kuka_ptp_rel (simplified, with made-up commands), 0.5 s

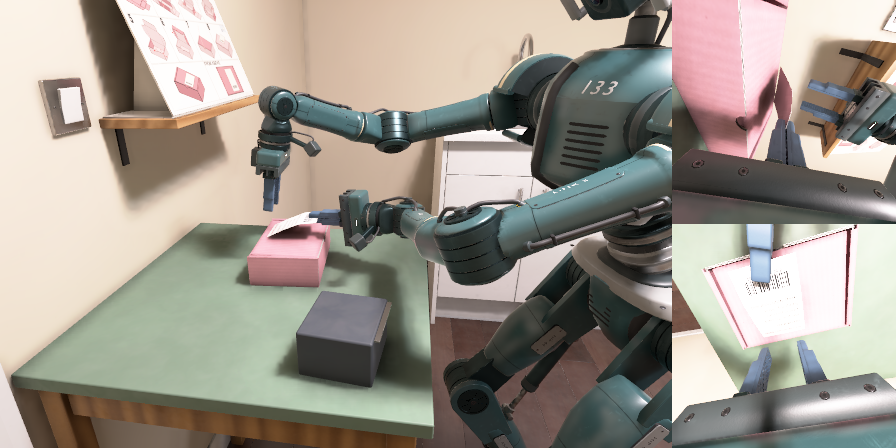R joints 71 28 -52 67 57 -102 39, 609 -240 918, 14 -2 -99, 19 98 0, 37. L joints 66 -7 -103 79 -22 -61 12, 514 -223 884, 86 -50 -11, 10 -5 99, 0. Torso joints 338. Base. Camera 541 651 1217, -7 -92 -37, -100 9 -2

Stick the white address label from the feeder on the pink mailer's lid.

R: PTP_REL {A1 -5.93, A2 0.34, A3 -0.79, A4 -0.15, A5 -2.02, A6 5.56, A7 -0.30}
L: PTP_REL {A1 -2.72, A2 -0.74, A3 -1.42, A4 -3.60, A5 -3.96, A6 1.27, A7 2.68}
L: GRIP(0.0)
